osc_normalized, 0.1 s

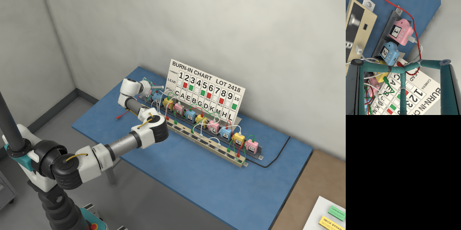R 803 -31 906, 74 -1 -68, 68 1 74, 0, tips 0 -2 164, 7 3 167, -7 3 167. Base. Camera -272 -955 2300, 52 40 -75, 57 -82 -4

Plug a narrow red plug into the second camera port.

[0.003, -0.003, -0.001, 0.000, 0.000, 0.000, 1.00, 0.000, 0.000, 0.000, 0.000, 0.000, 0.000, 0.000, 0.000, 0.000, 0.000, 0.000, 0.000]
